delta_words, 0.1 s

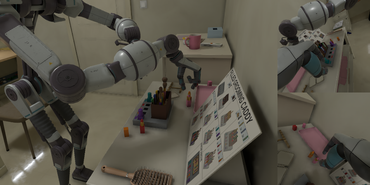R 224 407 875, -1 100 0, 100 1 10, 13, tips 22 35 154, 23 81 155, 9 54 93. L -23 374 999, 6 99 -14, -31 15 94, 14, tips 21 -34 153, 23 -82 154, 9 -54 92. Base. Camera 528, -3 44 90, 100 7 0

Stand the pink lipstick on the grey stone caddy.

R right 5 down 27 away 5 tipaway 0t500500500i500500500m500500500 L right 22 away 22 tipnear 1 ccw 9 tipright 1 close 1t500500500i500500500m500500500 B500500500
